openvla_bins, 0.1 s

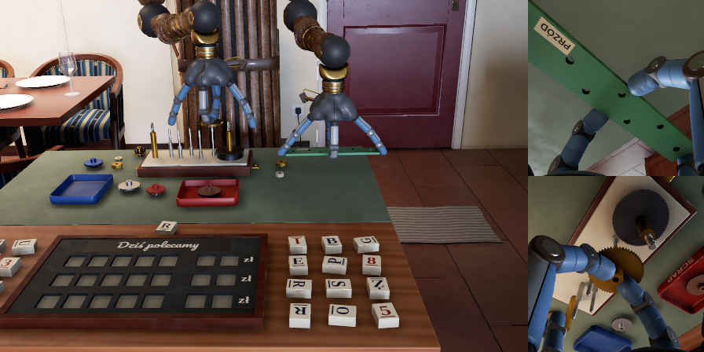R -145 -151 1573, 3 93 37, -19 37 -91, 10, tips 0 -15 162, 116 0 177, 0 15 162, -116 0 177. L 187 -57 1556, 3 93 38, 5 -38 92, 35, tips 0 30 163, 139 0 164, 0 -25 163, -137 0 164. Base. Camera 1337, -3 -93 -37

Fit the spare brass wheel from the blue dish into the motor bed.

128 129 128 128 128 128 0 128 128 128 128 128 128 128 128 128 128 128 128 128 128 128 128 128 128 27 128 128 128 128 128 128 128 128 128 128 128 128 128 128 128
